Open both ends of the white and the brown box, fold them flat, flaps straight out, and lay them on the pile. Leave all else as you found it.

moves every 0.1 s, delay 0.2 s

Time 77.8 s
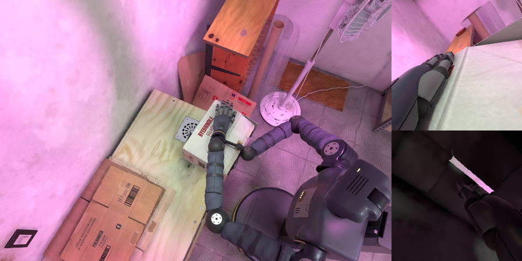C568 R519833371461587530431451553030t556604574i527643597m504653603r482645597l460623585e625806386 L533802386512589544480545413027t550394574i526356597m505347602r481355596l460377584e516764266

R487506511498500497500m501500498 Lt503502502l499504505
R486507511497500496500m501502496 Lt504503502r501501501l500504505
R486508512m501503497 Lr501501502
R485511513497500496500m502504496 Lt505503502
R484513514496500495500m502504496 Lt505503502r501501502
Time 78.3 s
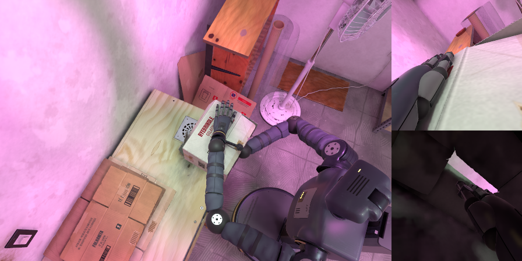C568 R513834374462588529430452554029t556604574i527643597m503651603r482645597l460623585e621806385 L533802386512589544480545413027t549394574i526356597m505347602r482356595l459377585e516764266

R483516514495499494500m502501499e487494502 Lr501501502
R483521514495499493500m502501499e486495501 Lr500502503
R485525513495500493500e487497498 Lr500502503l500504504
R489528510495500493500i500500499m502499502 Lr500502503
R493529507495499493500m502498504r500499501 Lr500502503
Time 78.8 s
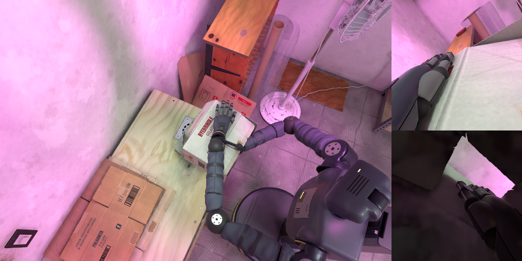C568 R507840378465590526428457555032t556604574i527644597m504658596r482645597l460623585e616805385 L533802386512589544480545413027t549394574i526356597m505347602r483355596l460377585e516765266

R496530505495499493500i500498502m501497505 Lr500502503l500504504
R498529504i500499502m501495506r500498503 Lr500502503
R499528504m501494507
R500524503i500497504m501494507r500497504l500500499 Ll500505505
R500519503496500495500m501494508r500496506 Lr500502503
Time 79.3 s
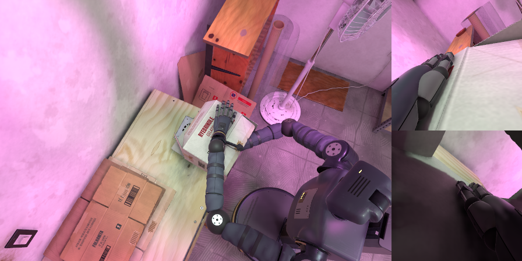C568 R504848380468592524427460556033t556604574i527646594m505657597r482648593l460623585e614806382 L533802385512589544480546413027t549394574i526356597m505347602r483354597l460377584e516765266

Rl501498502 Lr499502502
R501517503i500495506m500492509l501499502 Lr499501501l500505506
Rm500492509l501497504 Lr499503503
Ri500494507r501494507l501498503 Lr499503504l500505505
R506511502496499495500i500494507m500491510l501497504 Lr499502502
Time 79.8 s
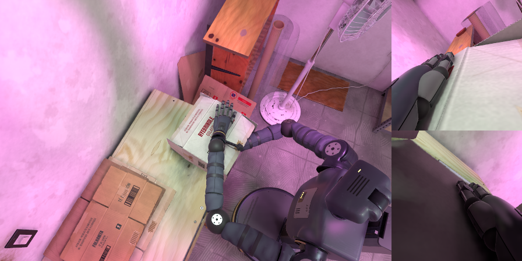C568 R504849380468592524427460556033t555604574i527646594m505657598r482648593l460625583e614807381 L533802386512589544479545413027t549394574i526356597m505347602r483354597l460377585e516764266

R516500501498497497500i500493507m500490511 L501527501r499503503
R525489499499496499500i500493507m499489511r500494507 L501526501t504502501r499502501
R529481498500496501500r500494506l499500500e528489519 L501525501r499503502
R529479495501496502500i500501499m499495504r499500500l499501499 Lr499502501
R531483490501497502500i500504497m500504496r500503497l499501498 L500524500r499503502
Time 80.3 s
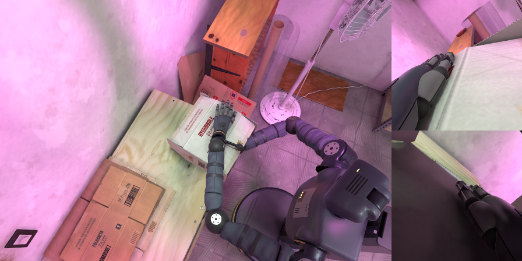C568 R512845379466591524425459552024t555604574i527639601m505647608r483642601l461621587e620806385 L533802386511589545479546414028t550394574i526356597m505347602r483355598l460378586e515764266

R534489484501498502500i500504496m500508493r500504496 L500523499r499503502l500504505
R538495480501499502500m500508493r500502497 L500522500t503501501r499502500
R540498477i500501499e528499501 L501521500r499501499l500504504
R541500476501500501500i500501499e526499500 L501520500r499500498l500504504
R541500476501500502500e526500498 L500519500t504503501r499502499l500503503
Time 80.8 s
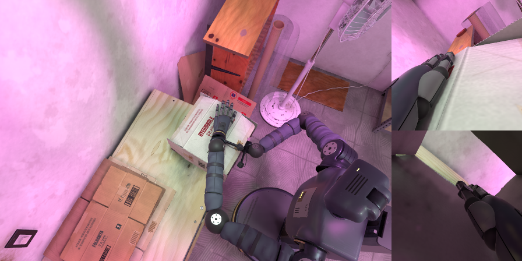C568 R531837370461589525425454547029t555604574i527643598m504653602r483644598l460623585e636803390 L533802386511589544479546414027t550394574i526356597m505347602r482355598l460378586e515764266

R541501476501499502500e527500497 L499518500t505503501l500504504
R541502479501497502500e529495499 Lr500501501
R542503483501495502500e533487503 L501517500r500500501
R542504490502492503500e536476508 L501516500t504502502r500500502
R542507496503488504500e537464513 L501515500
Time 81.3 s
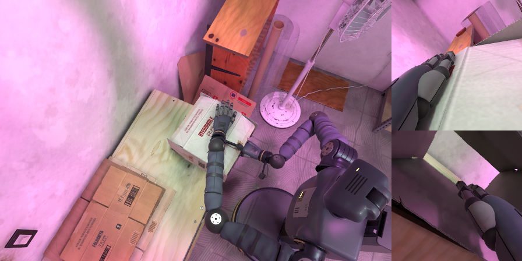C568 R554836357456586526426449544030t555604574i527643597m505654602r482645597l460623585e651802390 L533802386511589544479545413028t551395574i526356597m505347602r482356596l461377585e515763266

R541509500503485505500 L501514500t503502501
R540509502503484505500 L500513500t501501501r501502503
R537508507502486503500 L497512496r501502504
R530505515500491501500 L492511486t503502501r501501502
R525503520499496500500 L487510478t502502501
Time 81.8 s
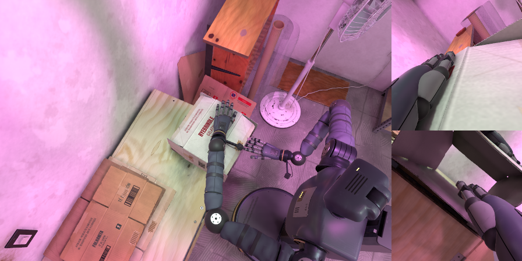C568 R577839355443580518423441522030t555604574i527643597m505654602r482645597l460623585e670782396 L533802386511589544479545413028t551395574i526356597m505347602r482356597l460378585e515763266

R522502522499498500500 L485511476r500500501
R523502523499498499500 L485513476l499503503e492506478
R524501523499498499500 L485514476t503501501e493507477
R523502523499498500500 L485518474t502501501r500500499e494510475
R522502522 L483523471r500499499e496516473
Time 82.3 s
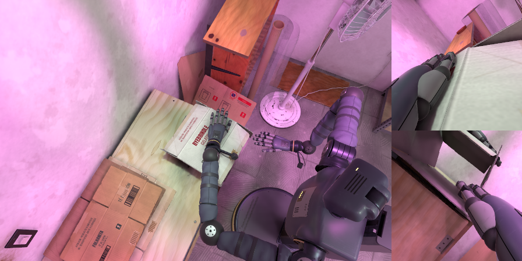C568 R591840366442581513421441516030t555604574i527643597m504654602r482645597l460623585e674761401 L525804374510589544479545413029t552396574i526356597m505347602r483355598l460379586e511765255

R518500523 L483529471t499500500r500500499l501501502e498519474
R513499525500502499500 L484530475t500499500l501498499
R509498526500504499500 L486534479t501499499l501497497
R507497526500505500500 L489538483t503500499
R506497526500506500500 L493541488l500498498
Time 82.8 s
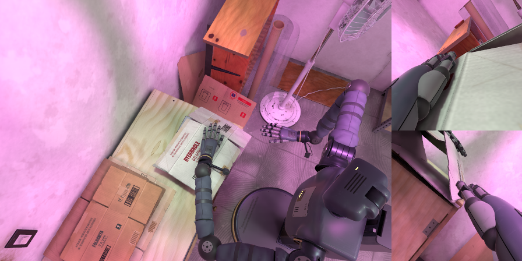C568 R601840379443581512421441517030t555604574i527643597m504654602r482645597l460623585e673749402 L517818360510590543479544413029t553396575i526356597m505347602r483356598l460379587e509774241

R506497526500506500500 L496542494
R505497521500504500500 L498541498e514525504
R503499511501502500500 L500538499e514522506
L500534499l500499498e514520506
L500529499e513518506
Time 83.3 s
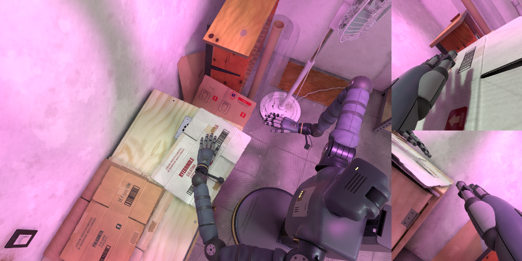C568 R604838392444581517423441524030t555604574i527643597m504654602r482645597l460623585e673742402 L514840355510590543479544413029t555396574i526356597m505347602r483356597l460377586e516790239

R500500499 L499522499e509513504
L500513499r500501502l499500499e505507502
Lt500501501
Lm499501501r500501502
Lt501501502l499499499
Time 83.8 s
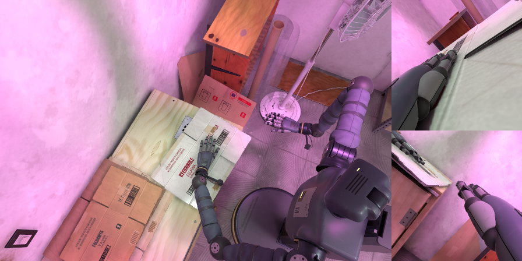C568 R604838392444581518423441524030t555604574i527643597m505654602r482645597l460623585e673742402 L514848356510589544479545413029t555395573i527356596m505346601r483355597l460377586e521797241

Lt501501502i500501501r499500500
Lr499502501l499500498
R499500500 Lt501501502l499500498
Lt502502502i501502502m500502502r500501501
Lt500501502r500502502l500500498
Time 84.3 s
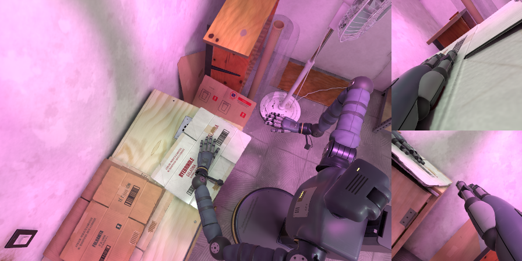C568 R604838392444581518423441523030t555604574i527643597m505654602r482645597l460623585e673742402 L514848355511589544479545413030t555396574i526356596m504346601r482354596l460377585e521797241

Lm500502502l500499498
Lt500501502r501502502l500499497
Lm500502503l499498496
Lt501501501r501501502l499497495
Lm501502503l499497494
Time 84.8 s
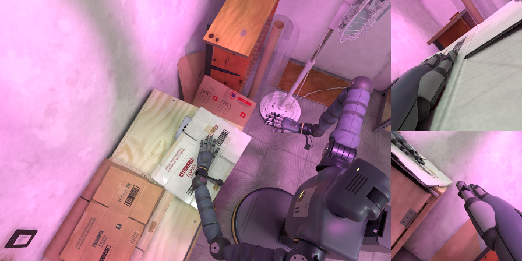C568 R604838391444581518423441524030t555604574i527643597m505654602r482645597l460623585e673742402 L514848356511589544479545413030t556396574i527356596m504346601r482355597l460377585e521797241

Lt502502501r500502503l499497493
Lm500502502l500498497
Lt501502502l501501501
Lt501502502i499502502l501503504
Lt501501502l501503504
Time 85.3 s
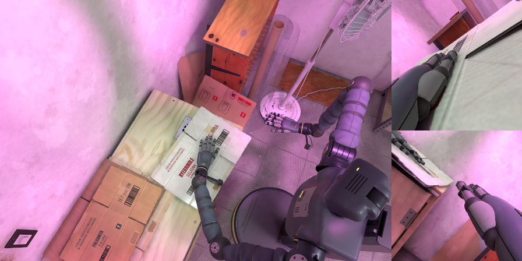C568 R604838392444581518423441524030t555604574i527643597m505654602r482645597l460623585e673742402 L513848356511589544479545413030t555396574i528356596m505346601r483354597l459374580e521797241

Lm499503503
Li499502503
Lt501501501
Lt502502501
L499511498
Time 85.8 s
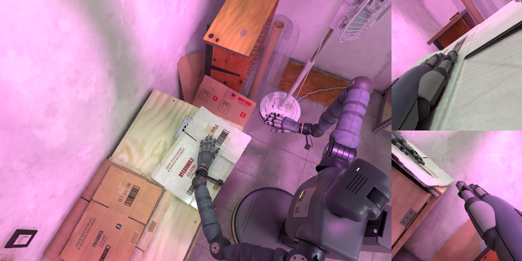C568 R604838391444581518423441523030t555604574i527643597m505654602r482645597l460623585e673742402 L514848356511589544479546413030t556396575i527356597m504346601r482355597l460377584e521797241

Lt502502501l500501501
Lt501501501
Lt503502501i499502502l499501501
Lt504502501m499503504l499501501
Ll499501502
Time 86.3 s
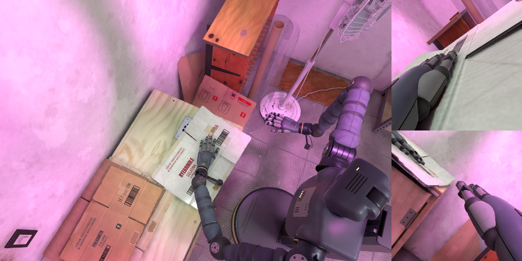C568 R604838392444581518423441524030t555604574i527643597m505654602r482645597l460623585e673742402 L514848356511589544479546413029t554396574i527356597m505346601r482355597l461377585e521797241

Li498502502
hold
Lm499503503r500502502l500501500
Lt501501501l500501501
L502511497r500503502l500500499
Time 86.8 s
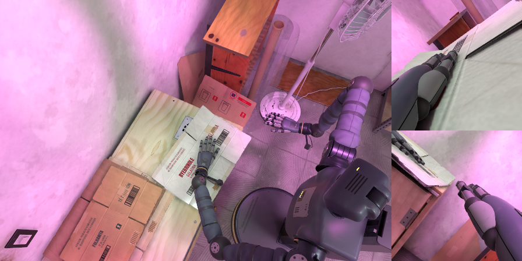C568 R604838392444581518423441524030t555604574i527643597m505654602r482645597l460623585e673742402 L514848356511589544479546414030t555396574i527357597m505346602r482355597l460377585e521797241

L508511492i499502503l500501501
L515508487t501501501
L519496482499499501500r500504504l501501501
L519486479501497501500i501502502m501503504r501503503
L515485480503495501500t503501500i501502502r501502503e485480474
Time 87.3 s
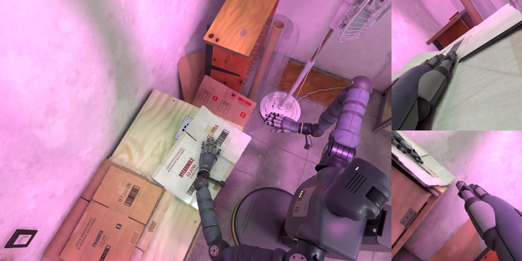C568 R604838392444581518423441524030t555604574i527643597m505654602r482645597l460623585e673742402 L517848353511589544480545413029t554396575i525356597m503346602r482355597l459377585e520797238

L513490482504495501500t501500499i501499498m501499499r501499500l500499500e487479479
L513494484504496500500t500499499i501498498m501498497r500498499e484470489
L515494485504496499500r500497498e479454501
L515495480504494499500l500500499e480448506
L521494468507491500500l500499498e488463494
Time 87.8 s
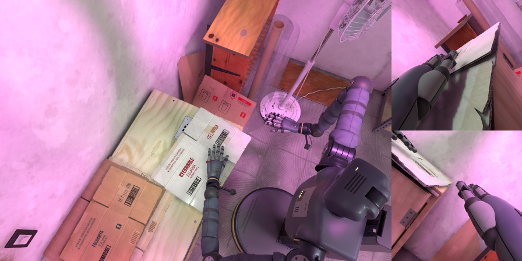C568 R604838392444581518423441524030t555604574i527643597m505654602r482645597l460623585e673742402 L525842343506586550487550415029t556396574i526357597m504348603r483356599l460377585e513785225

L526494458509488500500r500499498e497487477
L529494454509486500500l499498498
L530493456510486500500
L530492459510487500500r500499498e516527461
L526492465509488500500l500499499e517526466
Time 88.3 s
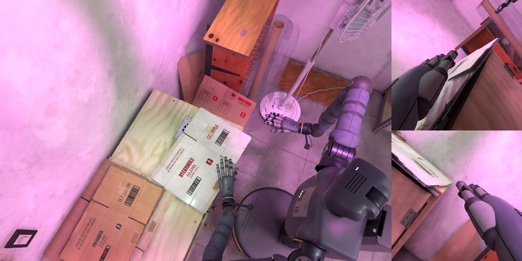C568 R604838392444581518423441524030t555604574i527643597m505654602r482645597l460623585e673742402 L538838324494578563504563422029t556396574i527356597m504347602r483356599l460377586e508771218

L514496480505493500500
hold
R500501500 L500501501
hold
hold
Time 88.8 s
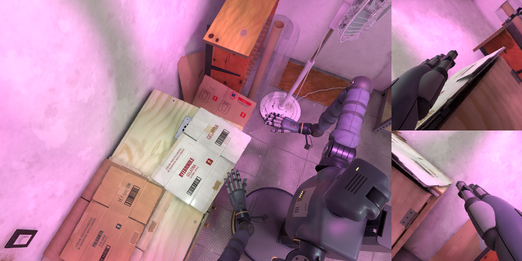C568 R604838392444581518423441524030t555604574i527643597m505654602r482645597l460623585e673742402 L546835312485571569515570431029t556396574i527356597m504347602r483358601l460376584e514780205

Lr499497497
hold
L500501501r499497496
Lr500498497
L501500500r500500499
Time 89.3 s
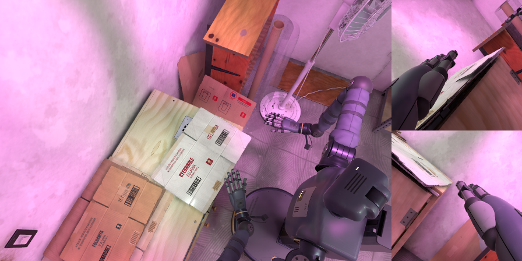C568 R604838392444581518423441524030t555604574i527643597m505654602r482645597l460623585e673742402 L546835312485571569514570430029t556396574i527356597m504347602r482355598l460376584e514780205

Lr500501501
Ll500499499
Lt506504502i500503503m500501501
Lt519520512i499512512m500509508r501513512l500501501
Lt520549530i498522519m501522517r503559523l504530520
Lt497576543i498530521m502536520r506595497l513570513
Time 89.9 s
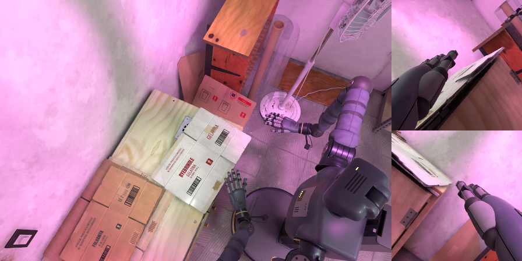C568 R604838392444581518423441524030t555604574i527643597m505654602r482645597l460623585e673742402 L546835312485571569514570430029t557397575i527357598m504347602r482355598l460375583e514781205

Lt455589538i498521513m502535514r507584460l518580479
Lt442571520i499516508m501524507r507544447l512553459
Lt454537505m500511502l508516464
Lt479517497l503500486
Lt493507498r500500497l501499495
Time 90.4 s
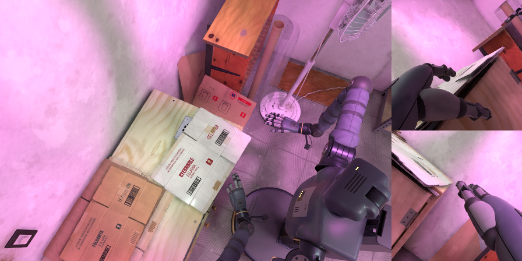C568 R604838392444581518423441524030t555604574i527643597m505654602r482645597l460623585e673742402 L546835312485571569514570430090t537495626i524389622m506390625r490459578l475461575e514781205

hold
Ll501500499
L500500500501499500500t499495501i500508501m500504500
L504499501504493503500t500487501i500516501m500512500
L508498503506486506500t500486501i500515501m500512500
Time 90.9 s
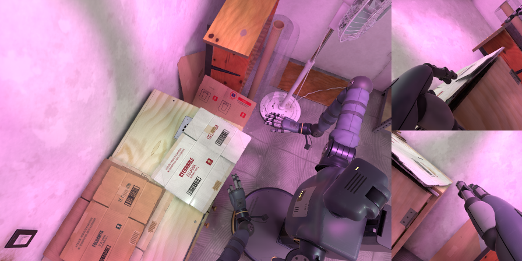C568 R604838392444581518423441524030t555604574i527643597m505654602r482645597l460623585e673742402 L546835312485571569514570431096t515512623i524394624m506394625r490460566l479461560e514781205

L511497503507482507500t500489501i500512500m500512500
L511498503508481507500i500512500m500512500
L510498504508482508500i500512500m500512500
L510497504507482508500t500498498i500512500m500512500e524536524
L510498504507482507500t500493499i500505500m500512500e526533525
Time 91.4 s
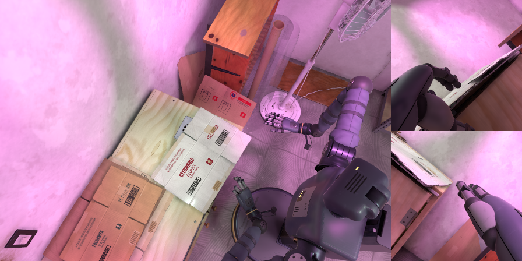C568 R604838392444581518423441524030t555604574i527643597m505654602r482645597l460623585e673742402 L550834314458559569524580445066t515496626i524417625m506413625r490460566l479461559e521796211

L510498505508482507500t500491500i500505500m500511500e531533523
L510497505508482508500t500489500i500504500m500505500e538534516
L509497505508482508500t500489500m500503500e544533510
L507499505507482507500t500500499i500501500e547529508
L505501506507483507500t500495499i500504499m500505499r500500499l500500499e546525508
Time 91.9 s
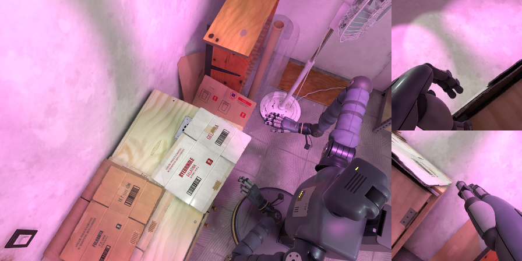C568 R604838392444581518423441524030t555604574i527643597m505654602r482645597l460623585e673742402 L554832316429542557527590466043t515486625i524428625m506428625r490460566l479461559e537815223

L502503506507485507500t500497500i500500499m500501500r499500500l500500501e540519510
L498504506506487506500t500495500i500499500m500499500r500500501l500500501e534514511
L495505507505488505500t500497500i500500501m500500499r500500501l501500500e530510513
L493507507505488505500t501489498i499505499m500505498r500499498l500500498e529508515
L493507507505488505500t500497500i500501500m500501500r500500499l500500499e528506517
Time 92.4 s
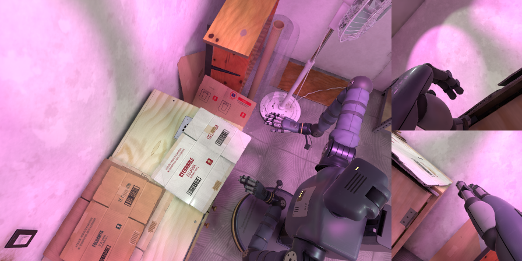C568 R604838392444581518423441524030t555604574i527643597m505654602r482645597l460623585e673742402 L554832319411526537522596485035t515479624i524429625m506429625r490460566l479461560e560827228

L493507506505489504500t500501500i500498500m500498501e525504517
L496504504503493502500t499505501r500500501l500500501e515502511
Le505500504
hold
hold
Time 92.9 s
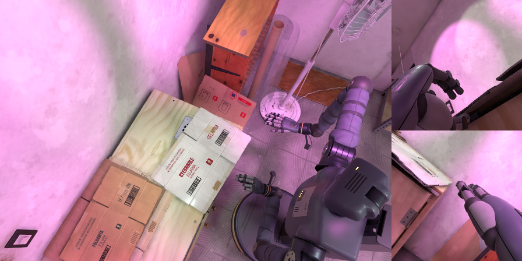C568 R604838392444581518423441524030t555604574i527643597m505654602r482645597l460623585e673742402 L551835321404517522517598496033t515477624i524429625m506429625r490460566l478461559e573830236

L490500509t500499500e505501503
L480500519t500494499i500502500m500502500l501500499e504500510
L478501522t500498500m500501500l501500500
L479501520t500494499i500503499m500503499r500500499l501500499e489495518
L480500517t500499500i500502500m500503500r500501500l500500501e487494517
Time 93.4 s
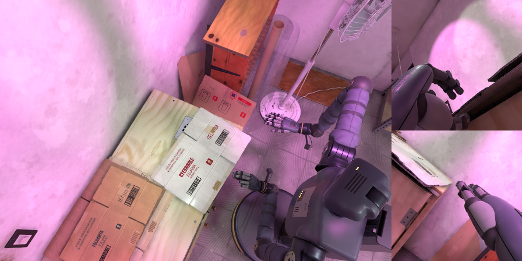C568 R604838392444581518423441524030t555604574i527643597m505654602r482645597l460623585e673742402 L545835326404517522517598496030t515475624i523430625m506430625r490460566l479461559e574830238

L483500514t500497500i500503500m500504500r500500501
L490500508t500498501m500503501r500500501
L496501502t500500501i500504500m500503500
Lt501499500i500502500r500500499l500500499
Lt501490497i499506499m500506498r500500497l501500497
